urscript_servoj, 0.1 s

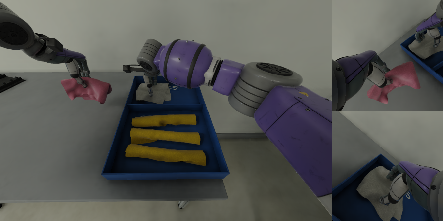R joints 115 6 -85 67 51 -70 59, 659 75 905, 2 0 -100, 99 14 2, 62, tips 15 9 124, 21 85 125, 4 86 125, -13 85 122. L joints 119 67 -75 105 71 -72 36, 570 295 998, 1 0 -100, -100 6 -1, 2, tips 14 -32 125, 21 -49 125, 4 -49 126, -13 -48 122. Torso joints 360. Base. Head 0 46. Camera 187 0 1240, 70 0 -72, 0 -100 0
servoj([2.0155, 0.0968, -1.4861, 1.1725, 0.8903, -1.2174, 1.0282]) # right
rq_move(91) # right
set_thumb([0.015, 0.009, 0.124]) # right
set_index([0.021, 0.085, 0.125]) # right
set_middle([0.004, 0.086, 0.125]) # right
set_ring([-0.013, 0.085, 0.122]) # right
servoj([2.0803, 1.1646, -1.3007, 1.8309, 1.2452, -1.2589, 0.6246]) # left
rq_move(249) # left
set_thumb([0.014, -0.032, 0.125]) # left
set_index([0.021, -0.049, 0.125]) # left
set_middle([0.004, -0.049, 0.126]) # left
set_ring([-0.013, -0.048, 0.122]) # left
set_torso([0.360])
set_base([0.000, 0.000, 0.0000])
set_head([0.0000, 0.8003])

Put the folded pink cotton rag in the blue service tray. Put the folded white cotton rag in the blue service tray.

servoj([2.0401, 0.0998, -1.5054, 1.1789, 0.9178, -1.2169, 1.0364]) # right
rq_move(47) # right
set_thumb([0.015, 0.000, 0.124]) # right
set_index([0.021, 0.093, 0.125]) # right
set_middle([0.004, 0.094, 0.125]) # right
set_ring([-0.013, 0.094, 0.122]) # right
servoj([2.0793, 1.1644, -1.3013, 1.8309, 1.2444, -1.2580, 0.6251]) # left
rq_move(255) # left
set_thumb([0.016, -0.048, 0.119]) # left
set_index([0.020, -0.040, 0.122]) # left
set_middle([0.004, -0.044, 0.123]) # left
set_ring([-0.013, -0.047, 0.122]) # left
set_head([0.0000, 0.7979])
